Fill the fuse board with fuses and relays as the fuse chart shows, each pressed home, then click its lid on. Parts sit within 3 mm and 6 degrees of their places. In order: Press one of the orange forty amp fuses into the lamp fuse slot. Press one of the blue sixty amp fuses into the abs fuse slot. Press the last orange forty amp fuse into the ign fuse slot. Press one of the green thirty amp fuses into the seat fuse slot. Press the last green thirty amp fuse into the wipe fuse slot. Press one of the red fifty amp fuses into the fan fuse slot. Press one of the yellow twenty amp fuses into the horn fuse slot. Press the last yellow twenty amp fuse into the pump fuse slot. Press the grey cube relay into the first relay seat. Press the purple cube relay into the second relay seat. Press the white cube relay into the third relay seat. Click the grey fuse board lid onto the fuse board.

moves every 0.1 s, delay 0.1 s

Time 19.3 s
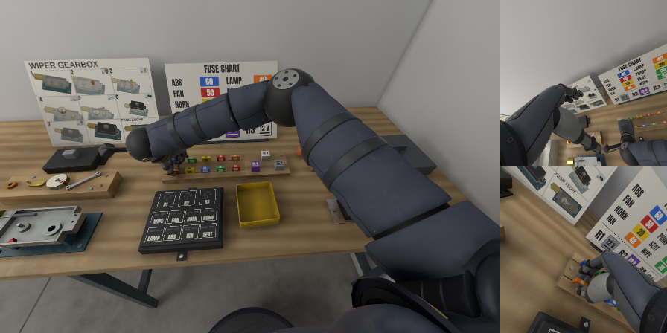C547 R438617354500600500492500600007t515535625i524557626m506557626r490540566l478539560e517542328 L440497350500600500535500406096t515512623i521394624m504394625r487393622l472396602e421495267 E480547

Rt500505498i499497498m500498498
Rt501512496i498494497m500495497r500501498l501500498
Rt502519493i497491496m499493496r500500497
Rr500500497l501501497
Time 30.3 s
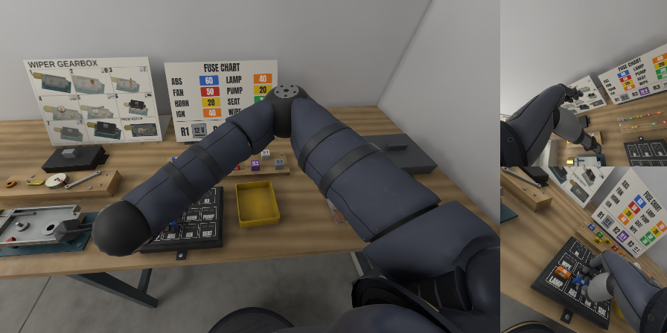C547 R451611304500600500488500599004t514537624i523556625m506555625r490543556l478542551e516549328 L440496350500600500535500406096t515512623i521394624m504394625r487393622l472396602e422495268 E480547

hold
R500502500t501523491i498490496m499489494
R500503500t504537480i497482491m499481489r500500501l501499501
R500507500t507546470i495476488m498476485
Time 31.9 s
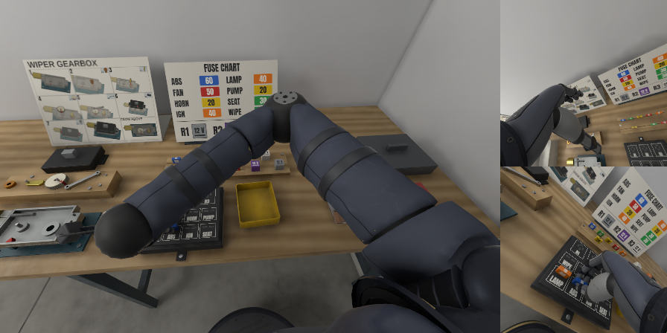C547 R451612304500600500488500599006t515535624i525556625m506556625r490543556l478542551e517552327 L440496350500600500535500406096t515512623i521394624m504394625r487393622l472396602e422495267 E480547

R515483526t500498499i499505500m500504500e527476509
R522491539t500492500i499509501m500510501r500498504l500498503
R526498547499501500500t501493501r500499503l501497505
R527501549i500505500r500498507l501497505
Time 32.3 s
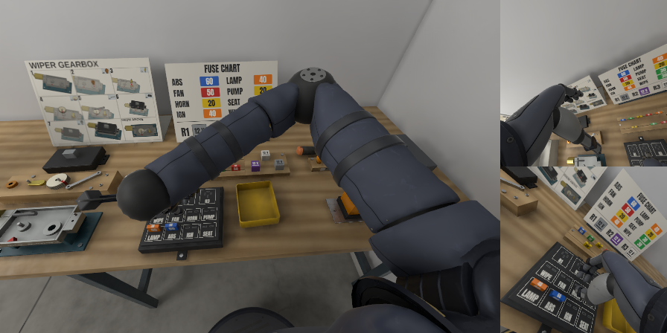C547 R458607317500600500489500599018t514530624i524563625m506563625r490542558l478541552e526543332 L440496350500600500535500406096t515512623i521394624m504394625r487393622l472396602e421495268 E480547

R527500548500501500500r500500504l501499504
R526499547501501500500i500501500m500501500r500500504l500500504
R526500547r500500502
R527500548500501500500r500500502
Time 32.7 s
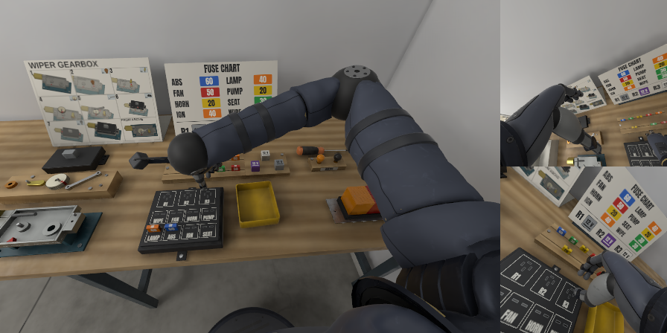C547 R469607338500600500490500600024t515527625i524566625m506566625r490541563l478539558e546544335 L440496350500600500535500406096t515512623i521394624m504394625r487393622l472396602e421495268 E480547

R527501548500502500500l501500501
R526501548r500500501
R525503546r500499501
R522506539
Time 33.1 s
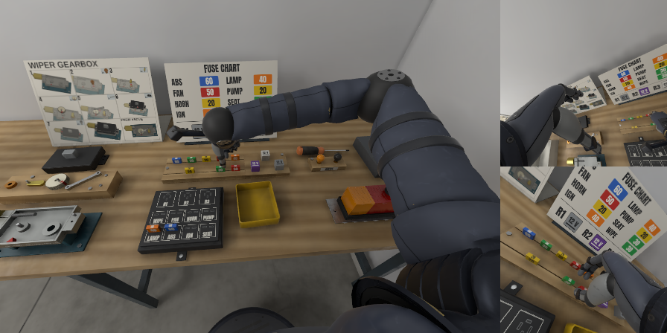C547 R480607358500600499492501600025t515527625i524566625m506567625r490541565l479539559e561545335 L440496350500600500535500406096t515512623i521394624m504394625r487393622l472396602e421495267 E480547

R517509531r500499501e513504498
R511510519e506503499
R505510509
hold
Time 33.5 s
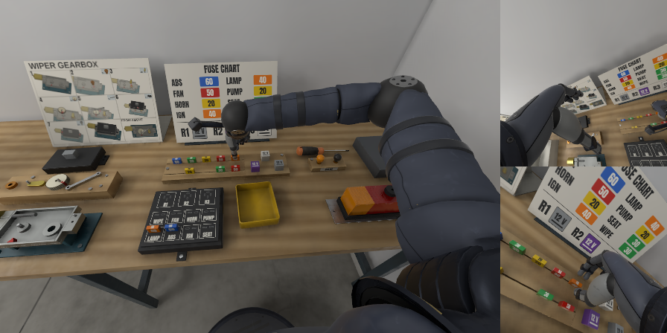C547 R487611370500600499492501600025t515527625i524566625m506567625r490540566l479539559e568547334 L440497350500600500535500406096t515512623i521394624m504394625r487393622l472396602e421495267 E480547

R500502500
hold
hold
R500505500t500505500i500496500m500496500
R500511501500499500500t500506500i500495500m500495500
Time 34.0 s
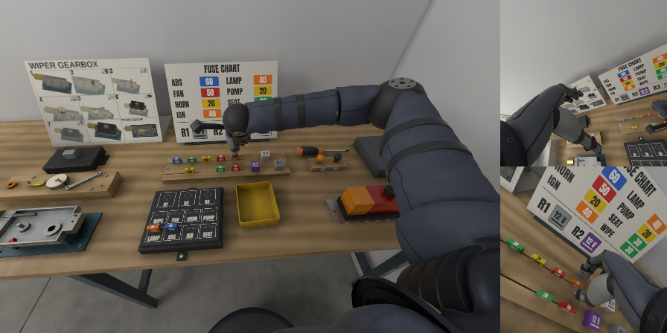C547 R487612370500600500492500600025t515527625i524566625m506567625r490540566l479539559e568548334 L440497350500600500535500406096t515512623i521394624m504394625r487393622l472396602e421495267 E480547

R500513501i500495500m500495500
R500511500t500505500i500495500m500495500
Rt500505500i500495500m500495500
Rt500505500i500495500m500495500
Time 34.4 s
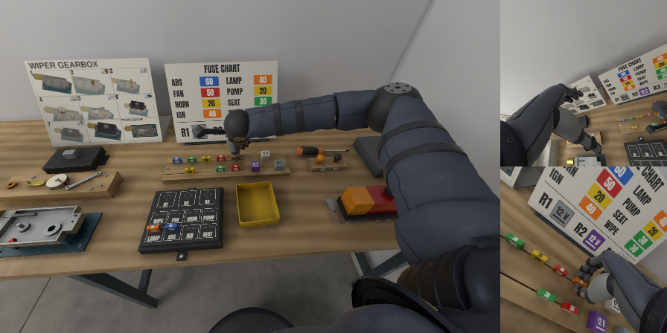C547 R487617370500600500491500600013t515533625i524561625m506561626r490540566l479539559e568551334 L440497350500600500535500406096t515512623i521394624m504394625r487393622l472396602e421495267 E480547

Rt500505500i500494500m500494500
R500500500t500501500i499499500m500499500
Rt501508497i499496498m500497498r500500499l500500499
Rt501516494i498494497m500494496r500500497l500500497
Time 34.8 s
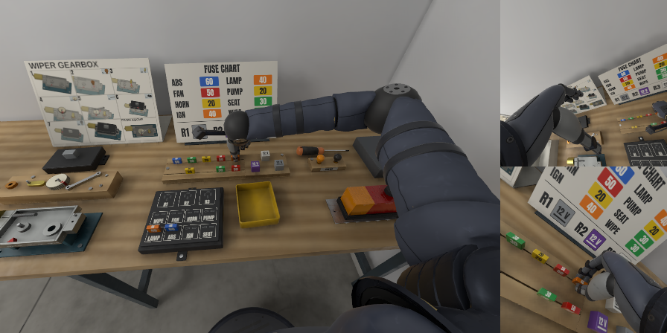C547 R487617371500600500491500600006t515535625i524557626m506557626r490540566l479539559e568551334 L440497350500600500535500406096t515512623i521394624m504394625r487393622l472396602e421495267 E480547

Rt502520492i498491496m500491495
R500499500r500500497
R500495500i498490497r500500497l501501498
R500488499l501501498
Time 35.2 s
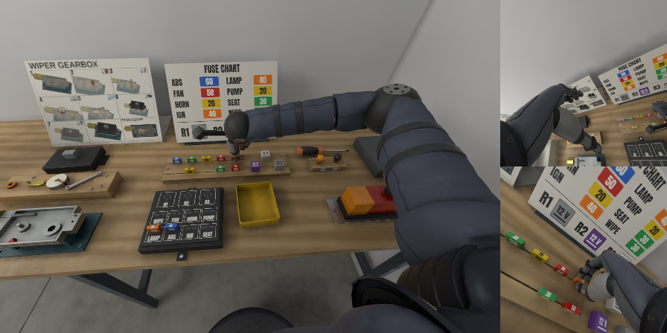C547 R487618370500600500491500600004t515538624i524557625m507557625r490540563l479539557e568551334 L440497350500600500535500406096t515512623i521394624m504394625r487393622l472396602e421495267 E480547

R499478496r500500497l501501498
R496472491r500500497l500500498e500483499
R491477477
R485488461r500501498l500500498
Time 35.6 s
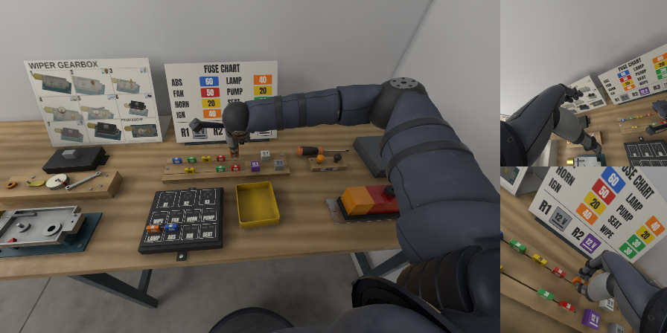C547 R486609369500600500491500600004t515538624i524556626m507557625r490540560l479540554e569547334 L440497350500600500535500406096t515512623i521394624m504394625r487393622l472396602e421495267 E480547

R481496452
R480499449501500499500e473495503
R480500447r500501499l500501499
R480500447501501500500
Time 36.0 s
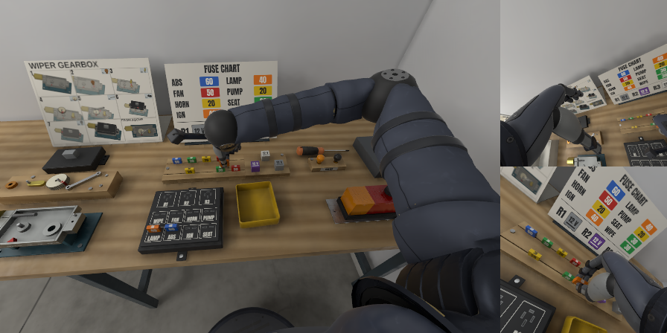C547 R479606350500600501491499600004t515538624i524556626m507557625r490541558l479540552e561544335 L440496350500600500535500406096t515512623i521394624m504394625r487393622l472396602e421495267 E480547

R479500447
R479500447r499501499l500501499
R480501447500500500500e454501496
R481501449e452497492
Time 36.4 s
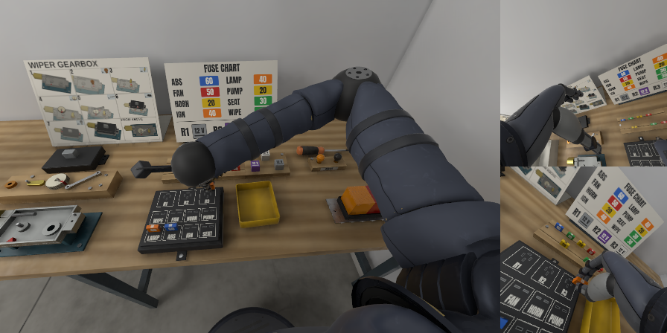C547 R471606327500600502492498600004t515538624i524556626m507557625r490542557l478541551e545544335 L440496350500600500535500406096t515512623i521394624m504394625r487393622l472396602e421495268 E480547

R483503455e455490489
R486506464e463491489
R491507477
R496507488
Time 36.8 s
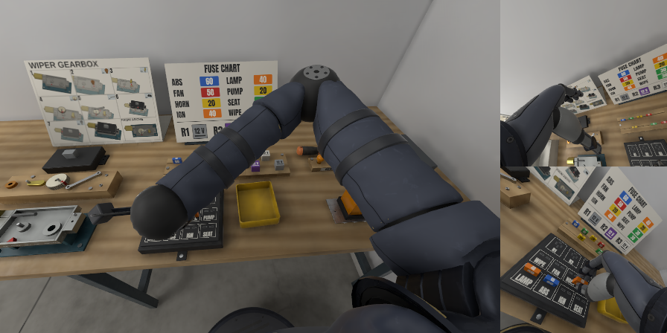C547 R464607308500600503492497600004t515538624i524556626m507557625r490542556l478542551e526542331 L440496350500600500535500406096t515512623i521394624m504394625r487393622l472396602e421495268 E480547

R499505496
R500502499500500500500
hold
hold
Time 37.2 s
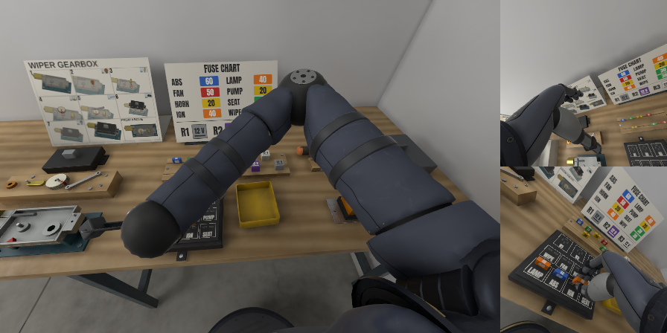C547 R462609305500600502492498600004t515538624i524556626m507557625r490542556l478542551e523543330 L440496350500600500535500406096t515512623i521394624m504394625r487393622l472396602e421495267 E480547

R500502500501501502500
R500504500502501503500
R501505500
R501505500
